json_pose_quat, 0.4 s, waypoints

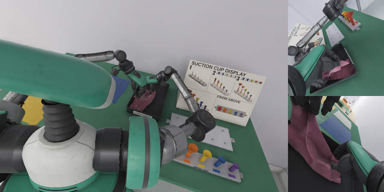R 570 -263 32, 3 10 -99, 32 94 10, 32, tips 15 23 124, 21 70 126, 4 70 126, -13 71 122, -28 73 109. L 431 -203 127, 1 -1 -100, 32 95 0, 0, tips 16 -42 125, 23 -54 126, 4 -50 126, -12 -47 122, -28 -49 109. Base. Camera -119 -159 619, 74 -11 -67, -4 -99 11
{"right": {"position": [0.570, -0.263, 0.032], "rotation": [0.006, 0.161, 0.986, 0.052], "gripper": 0.032, "thumb": [0.015, 0.023, 0.124], "index": [0.021, 0.070, 0.126], "middle": [0.004, 0.070, 0.126], "ring": [-0.013, 0.071, 0.122], "little": [-0.028, 0.073, 0.109]}, "left": {"position": [0.431, -0.203, 0.127], "rotation": [0.004, 0.160, 0.987, -0.003], "gripper": 0.000, "thumb": [0.016, -0.042, 0.125], "index": [0.023, -0.054, 0.126], "middle": [0.004, -0.050, 0.126], "ring": [-0.012, -0.047, 0.122], "little": [-0.028, -0.049, 0.109]}, "base": [0.000, 0.000, 0.000]}

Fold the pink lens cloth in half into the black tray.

{"right": {"position": [0.569, -0.263, 0.024], "thumb": [0.015, 0.023, 0.125], "index": [0.021, 0.071, 0.126], "little": [-0.027, 0.073, 0.109]}, "left": {"thumb": [0.017, -0.063, 0.117], "index": [0.020, -0.042, 0.121], "middle": [0.005, -0.042, 0.122], "little": [-0.028, -0.050, 0.109]}}
